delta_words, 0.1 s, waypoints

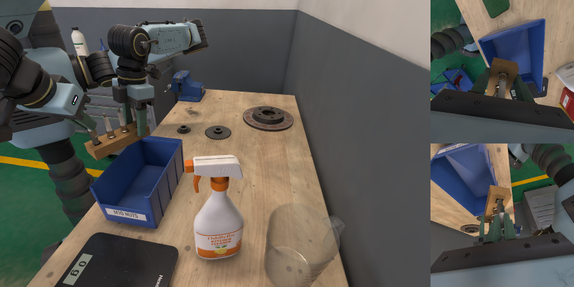R -284 235 412, 10 82 56, -98 -1 19, 9. L -215 295 497, -11 99 -13, 76 0 -64, 50. Camera 489, 0 57 82, 100 0 0

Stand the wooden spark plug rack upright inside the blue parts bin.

R down 9 tipaway 0 close 9 L up 1 tipaway 0 close 10
